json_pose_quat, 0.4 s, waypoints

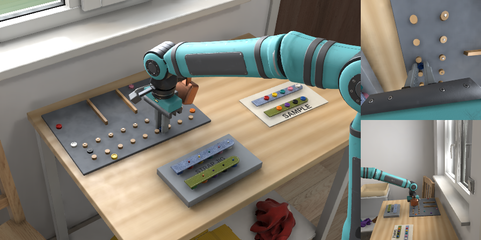R 718 -32 21, 0 0 -100, 98 -20 0, 15. Base. Camera 91 809 923, 43 -64 -64, -81 -59 4
{"arm": {"position": [0.718, -0.032, 0.021], "rotation": [0.000, -0.776, -0.631, -0.001], "gripper": 0.015}, "base": [0.000, 0.000, 0.000]}

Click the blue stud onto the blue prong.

{"arm": {"position": [0.718, -0.032, 0.033], "gripper": 0.000}}
